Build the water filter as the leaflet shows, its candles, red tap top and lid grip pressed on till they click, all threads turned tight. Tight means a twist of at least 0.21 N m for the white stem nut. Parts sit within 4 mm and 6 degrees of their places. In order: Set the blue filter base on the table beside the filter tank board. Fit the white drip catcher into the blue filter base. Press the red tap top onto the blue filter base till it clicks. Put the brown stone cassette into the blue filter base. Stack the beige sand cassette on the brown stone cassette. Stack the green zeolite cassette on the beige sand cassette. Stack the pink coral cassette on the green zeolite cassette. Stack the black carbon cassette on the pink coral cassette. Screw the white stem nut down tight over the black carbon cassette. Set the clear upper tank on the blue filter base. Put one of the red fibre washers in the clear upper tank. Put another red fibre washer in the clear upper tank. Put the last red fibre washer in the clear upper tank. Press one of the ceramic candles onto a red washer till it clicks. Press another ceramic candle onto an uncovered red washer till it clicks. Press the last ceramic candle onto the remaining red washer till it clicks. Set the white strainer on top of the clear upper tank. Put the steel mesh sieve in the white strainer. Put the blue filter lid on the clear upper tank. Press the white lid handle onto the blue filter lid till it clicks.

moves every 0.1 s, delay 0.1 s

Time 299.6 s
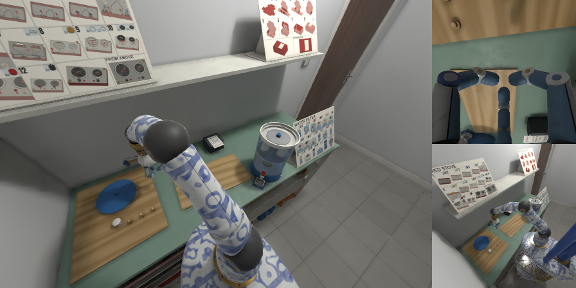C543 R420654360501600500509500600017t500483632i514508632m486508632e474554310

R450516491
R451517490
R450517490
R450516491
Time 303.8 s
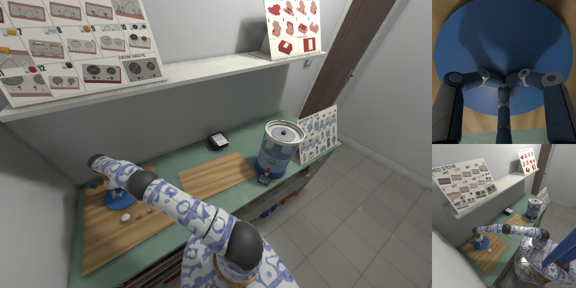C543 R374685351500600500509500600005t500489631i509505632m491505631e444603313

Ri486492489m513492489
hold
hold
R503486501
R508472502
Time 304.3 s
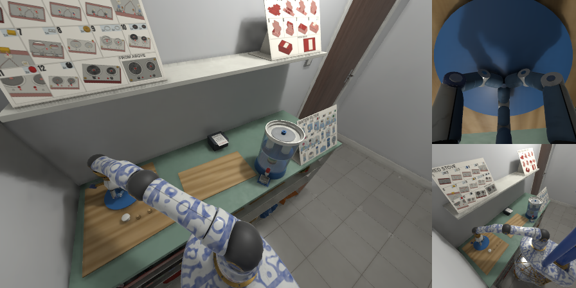C543 R375683351500600500509500600005t500490631i509505632m491505631e444601312

R524470505
R540474508
R548476510
R549478511
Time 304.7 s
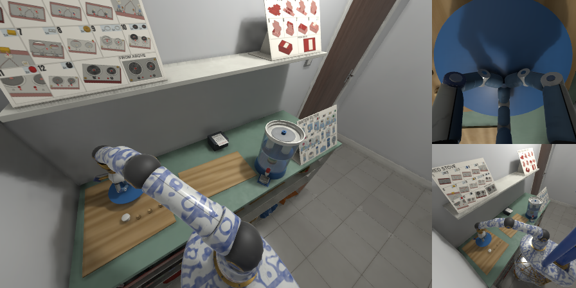C543 R389671354499600501509499600005t500490631i509505632m491505631e453578312

R549479511
R550480511
R550480511
R549479511
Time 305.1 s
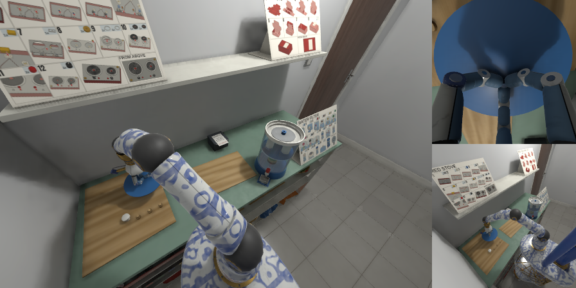C543 R411663359499600501509499600005t500490631i509505632m491505631e466561311

R549479511
R549480511
R550479511
R549479511
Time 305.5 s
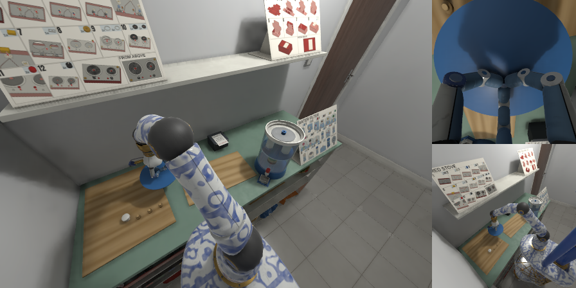C543 R430655363499600501509499600005t500490631i509505632m491505631e477552310

R549480512
R548480512
R549480511
R549480511
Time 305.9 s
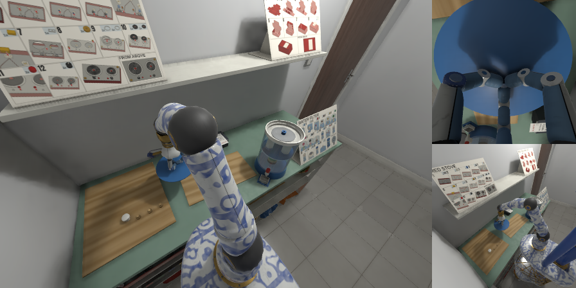C543 R454645368499600501509499600005t500490631i509505632m491505631e493543306

R549479511
R549479512
R548480511
R549480512
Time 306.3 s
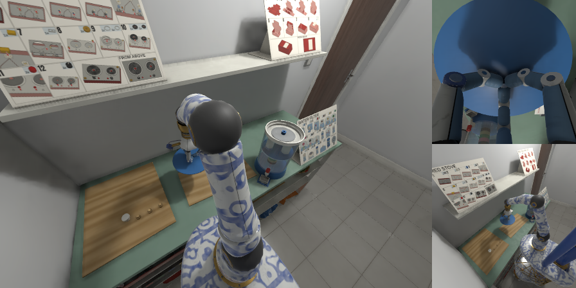C543 R473637372499600501509499600005t500490631i509505632m491505631e500540304

R549480511
R549479511
R548479511
R549480511
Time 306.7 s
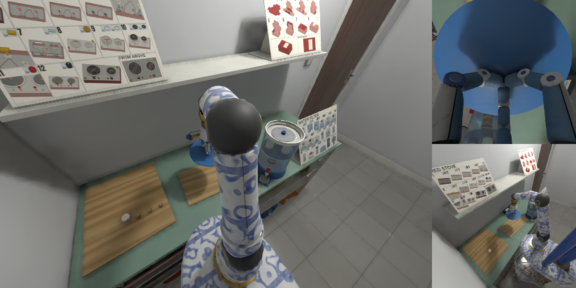C543 R498627378499600501509500600004t500490631i509505632m491505631e509537301

R549480511
R549480511
R549480511
R548481510
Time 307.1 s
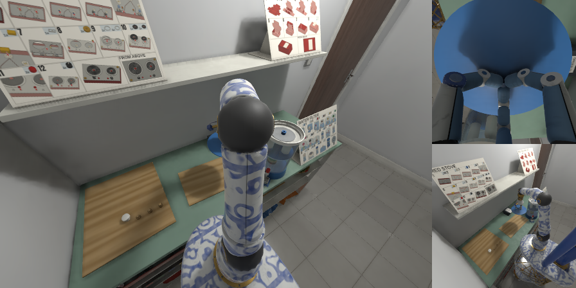C543 R517619382499600501509500600004t500490631i509505632m491505631e513537302

R548481510
R548482511500500499500
R550486511
R550490511
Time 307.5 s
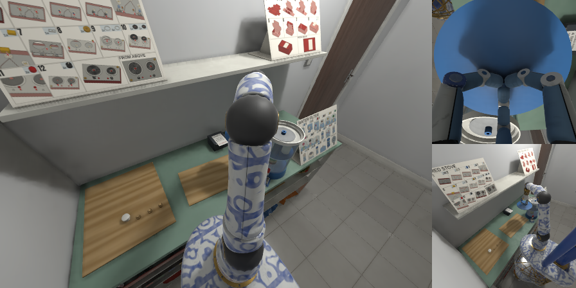C543 R539611387499600500509500600004t500490631i509505632m491505631e517539307

R551493511
R552495511500500499500
R553496511
R552497511
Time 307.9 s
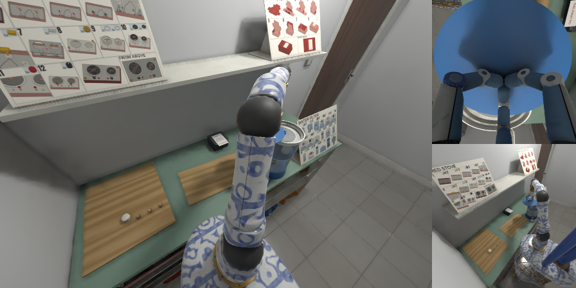C543 R565608392499600500509500600004t500490631i509505632m491505631e527546320

R552497511
R549498511
R539498509
R527498506
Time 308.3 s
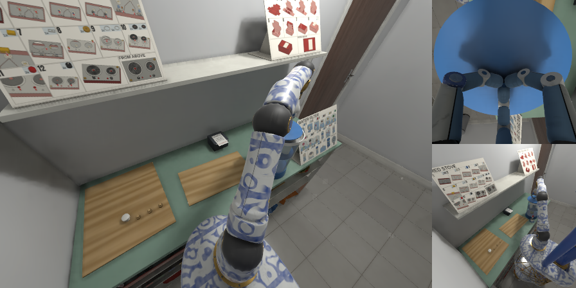C543 R584607396499600500509500600004t500490631i509505632m491505631e537554329

R514499503
hold
hold
hold
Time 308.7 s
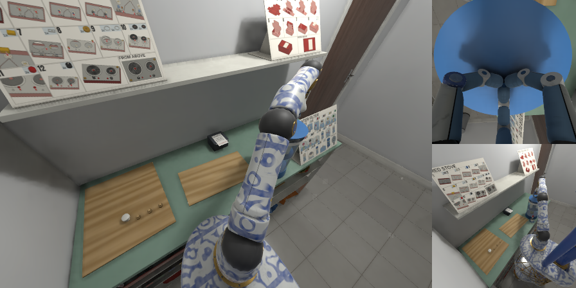C543 R589607398499600500509500600004t500490631i509505632m491505631e543560332

hold
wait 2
R499499499
hold
hold
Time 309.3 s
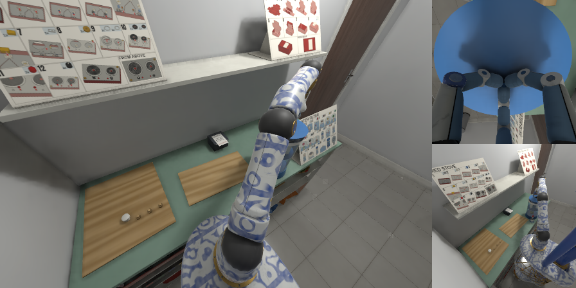C543 R589607397500600501509499600004t500490631i509505632m491505631e543559332

hold
R500505501
R500510501
R500510501
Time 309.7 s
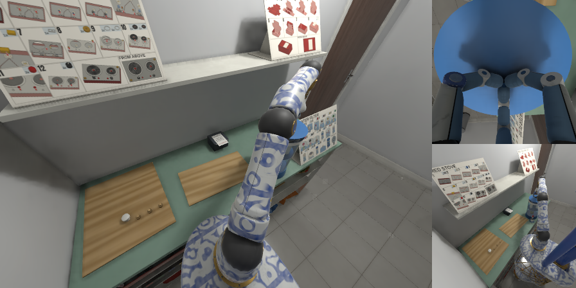C543 R589608398500600501509499600004t500490631i509505632m491505631e543559332

R500509500
R500509500
R500508500
hold
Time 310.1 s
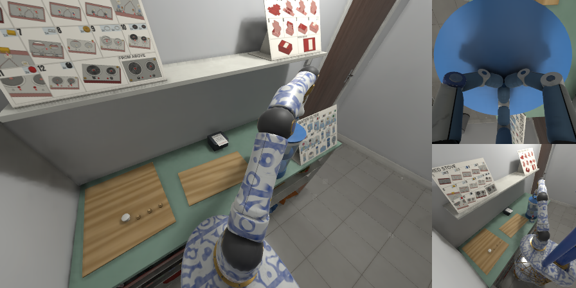C543 R589612398500600500509500600004t500490631i509505632m491505631e542559332

hold
Rt500508495i490494492m510494493
Rt500503499i496498498m504498498
Rt500499500i501500500m499500500
Rt500498500i501501500m499501500
Rt500498500i502501500m498501500
Rt500498500i502501500m498501500
Rt500496500i503502500m497502500
hold
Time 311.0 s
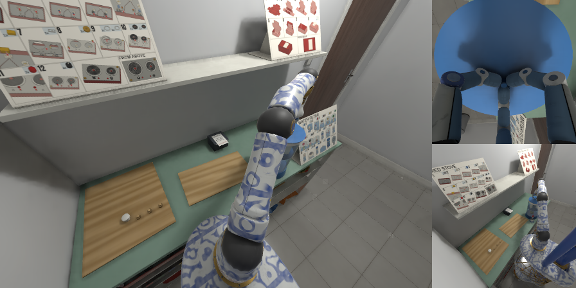C543 R589614398500600501509499600010t500487632i511506632m489506632e542559332

hold
R499485500
R495472498t500498500i502501500m498501500
R479479491t500498500i503502500m497502500
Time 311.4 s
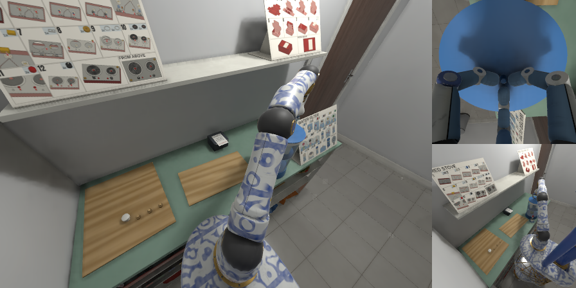C543 R588607397500600501509499600016t500483632i513508632m486508632e542558331

R461494483t500498501
R451502479t500496501i504502501m496502501
R450505479499499500500t500497501
R452508480t500495500i504502500m496502500
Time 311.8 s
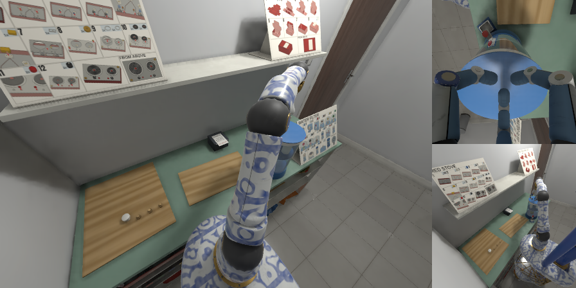C543 R569607389500600501509499600024t500480633i517510632m483510632e528545318

R451510479t500498500i502501500m498501500
R452512479500499501500t500495500i504503500m496503500
R452515480t500498500i502501500m498501500
R453516481t500494500i506503500m495503500
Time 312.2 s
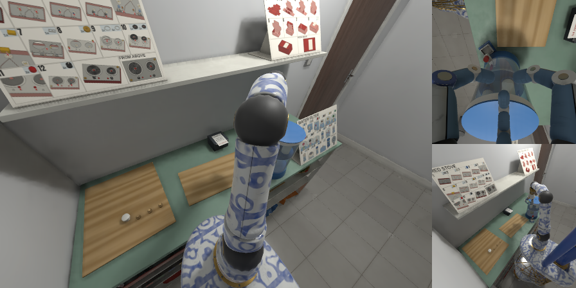C543 R547613380500600501507499600033t500475633i521512633m479512632e520537304

R453516481
R452516480499499500500
R453516480m498501500
R453516481499499501500
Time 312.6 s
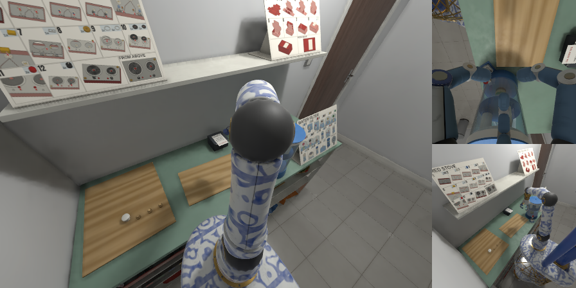C543 R528620372501600501507499600041t500471633i525514632m476514632e518535295

R453517481
R453517480500499501500
R453516480
R452516480
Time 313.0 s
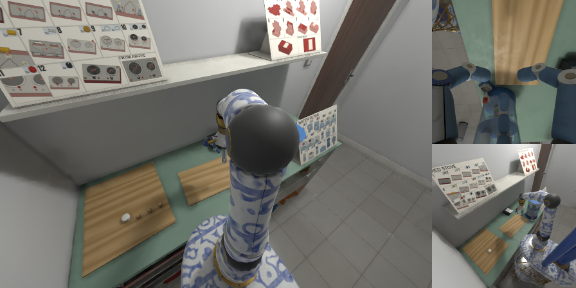C543 R508627364501600501506499600042t500471633i525514632m475514632e516534289

R453517481
R453517481500499501500
R453516481
R452516480
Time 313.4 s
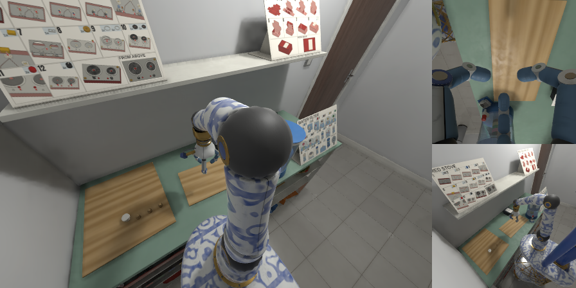C543 R486635355501600501505499600042t500471633i525514632m475514632e513534287

R453517481500499501500
R453517481
R453516481
R452517480499499501500
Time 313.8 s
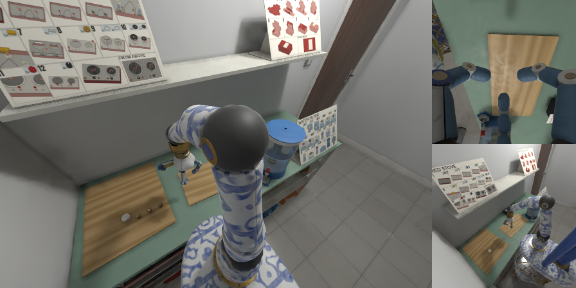C543 R465643346501600501504499600042t500471633i525514632m475514632e507535291

R452517480
R452517481
R452516481500499502500
R453516481
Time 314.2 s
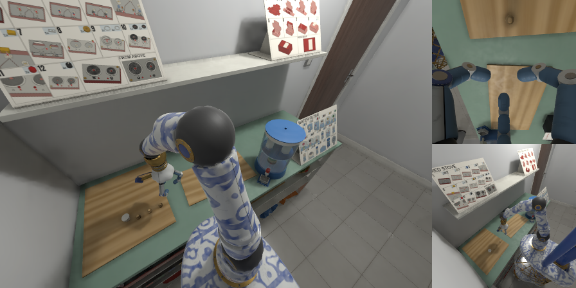C543 R444650337501600500503500600042t500471633i525514632m475514632e497538296

R452517481
R452517482500499501500
R452517481
R452516481
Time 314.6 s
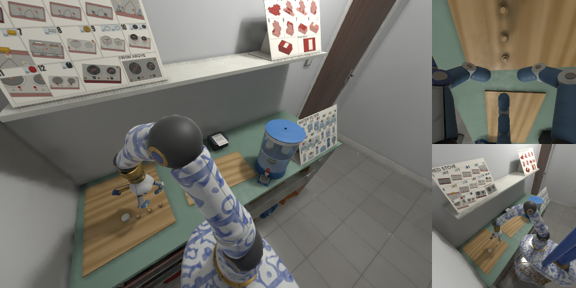C543 R423658328501600500502500600042t500471633i525514632m475514632e483544299

R452516482
R452517482501499501500
R455516483
R464513486500499501500
